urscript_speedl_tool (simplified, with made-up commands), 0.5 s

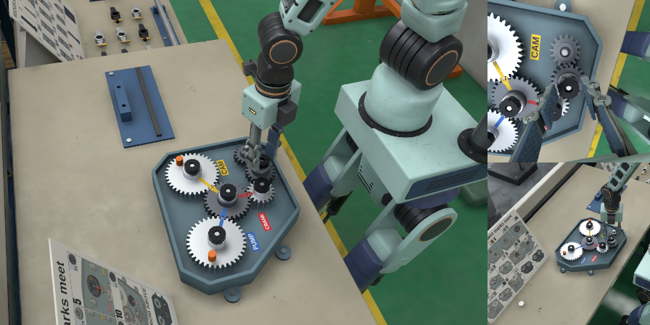R 90 727 653, 0 100 0, 71 -1 70, 40. Base. Camera 828, 5 75 65, 100 -7 0

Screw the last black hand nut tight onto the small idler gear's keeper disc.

speedl(in_tool([0.000, 0.000, 0.000, 0.00, 0.00, 0.00]), a=5)
rq_move(220)
set_base([0.000, 0.000, 0.000])
